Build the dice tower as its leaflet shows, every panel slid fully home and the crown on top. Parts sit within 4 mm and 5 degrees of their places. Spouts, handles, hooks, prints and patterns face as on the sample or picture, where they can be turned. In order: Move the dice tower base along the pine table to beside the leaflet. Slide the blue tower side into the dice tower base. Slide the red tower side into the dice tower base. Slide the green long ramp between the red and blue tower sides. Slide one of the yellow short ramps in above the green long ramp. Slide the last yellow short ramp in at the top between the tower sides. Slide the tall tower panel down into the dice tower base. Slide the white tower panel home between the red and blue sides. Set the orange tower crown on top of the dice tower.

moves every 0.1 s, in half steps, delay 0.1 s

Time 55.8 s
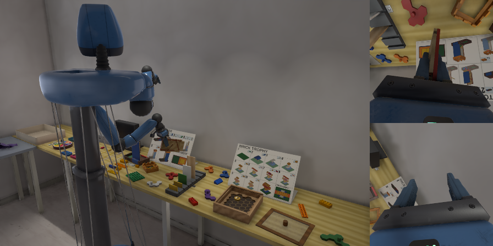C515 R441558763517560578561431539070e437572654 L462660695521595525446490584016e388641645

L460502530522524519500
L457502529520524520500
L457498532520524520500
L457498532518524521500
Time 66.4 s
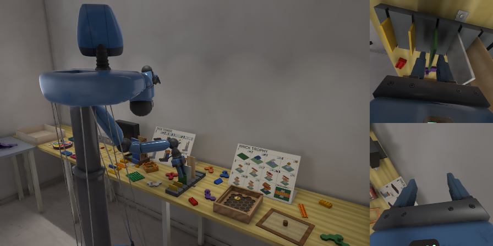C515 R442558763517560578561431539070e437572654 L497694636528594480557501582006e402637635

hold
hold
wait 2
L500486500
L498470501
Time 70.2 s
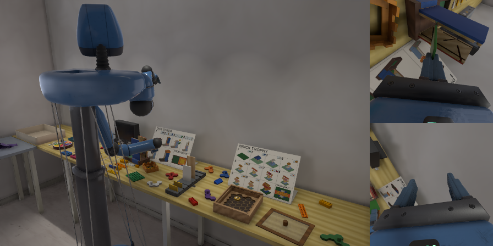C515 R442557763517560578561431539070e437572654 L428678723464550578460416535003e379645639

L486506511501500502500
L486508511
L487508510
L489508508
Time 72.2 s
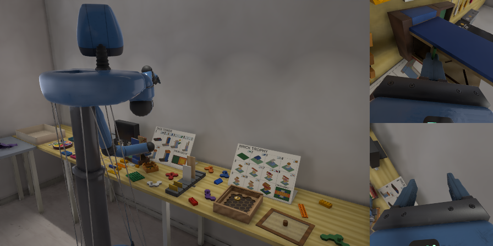C515 R442557762517560579561431539070e437572654 L411693738464551578460416536003e374646641

L484520515
L492512509
hold
hold
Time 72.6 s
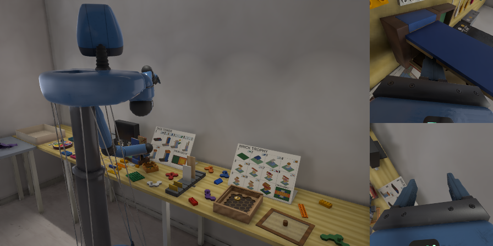C515 R442557762517559579561431539070e437572654 L409694740464550578460416536003e373645642

hold
L498504501500500500500
L498500501500500500510
hold
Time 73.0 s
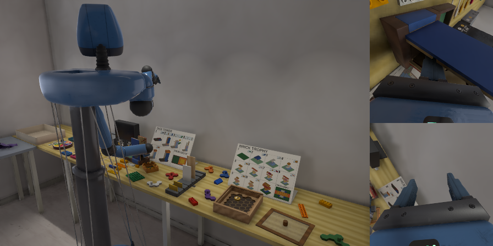C515 R442558762517560579561431539070e437572654 L409694740463550578460415535003e373646642

hold
hold
hold
hold
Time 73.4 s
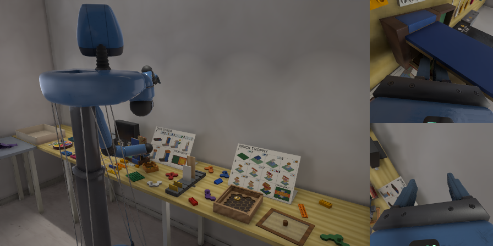C515 R441558763517560578561431539070e437572654 L408695740463550578460416536013e373646642

hold
L502498499
hold
hold
hold
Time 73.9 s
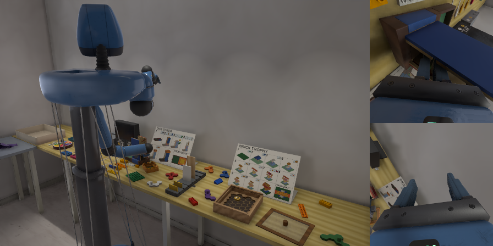C515 R442557763517560578561431539070e437572654 L409694740464550578460416536013e373646642

L512490489
L525478476
L538468467
L545464459500498500518
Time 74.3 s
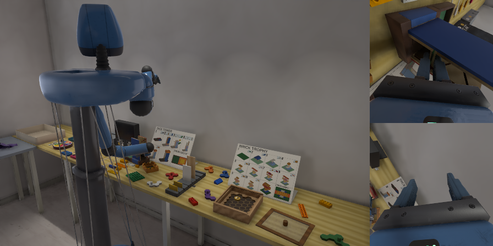C515 R441558763517560578561431539070e437572654 L415689735463550578460416536013e374646640

L547474450497490492500
L547486445491482484500
L541498447488478481500
L536506448489476478500
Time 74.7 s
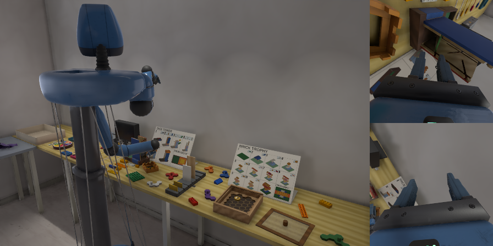C515 R442557763517560578561431539070e437572654 L424687724460558571448422535031e379644641

L535512449488474477500
L535512449486474478500
L533512448486474478500
L533512448488474477500
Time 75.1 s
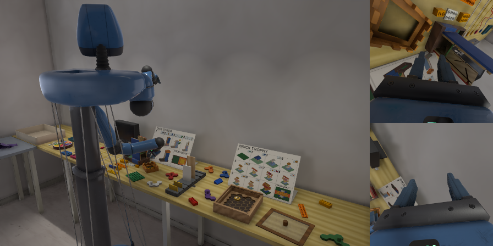C515 R442558763517560578561431539070e437572654 L432690711459572555427437528031e385643642

L535512449488474477500
L535510449486476478500
L533510448486476478500
L533510448486474478500
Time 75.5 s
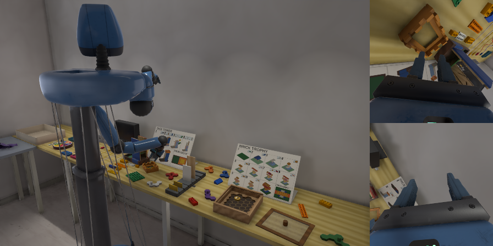C515 R442558763517560578561431539070e437572654 L440692700463584540413453518031e389641642

L533510448486474478500
L536510448486474478500
L535510447487474480500
L535508447487474480500
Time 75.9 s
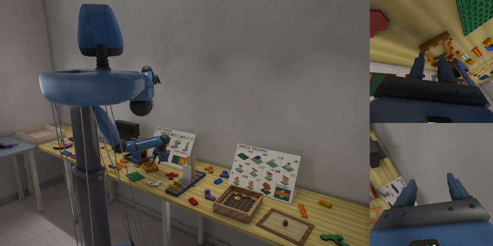C515 R442558763517560578561431539070e437572654 L446694690469592526406467505031e391640642

L537504445486474478500
L535502447486474478500
L534502445486474481500
L533500443484474482500
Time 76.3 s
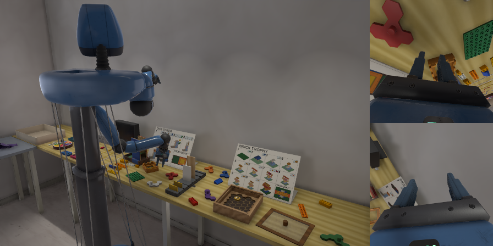C515 R442558763517560578561431539070e437572654 L454695678481597511402482488031e392641641

L534496442484472482500
L534496442484472482500
L533494443482474483500
L533494443484474485500
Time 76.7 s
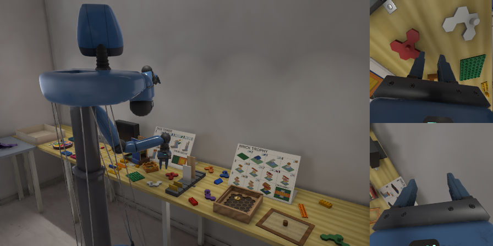C515 R442558763517560578561431539070e437572654 L462694665493600496405492470031e391641640

L533494443484472485500
L533492443482472483500
L534492442482472483500
L535492444484472482500
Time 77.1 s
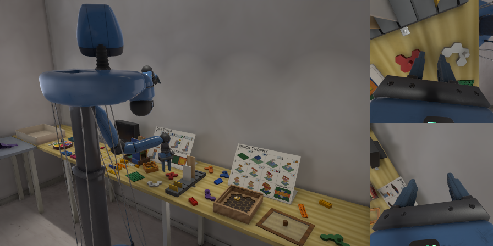C515 R442558763517560578561431539070e437572654 L469693652507598484413498450031e389642638

L534492445484474482500
L534494445484474485500
L535496447484472485500
L536496448482472483500
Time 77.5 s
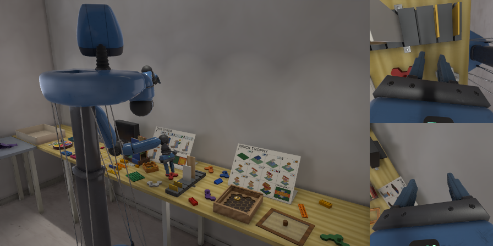C515 R442558763517560578561431539070e437572654 L477691640523594476426501433031e386643635

L536500448482472483500
L537502450484474485500
L530504460488480487500
L521502472490484490500
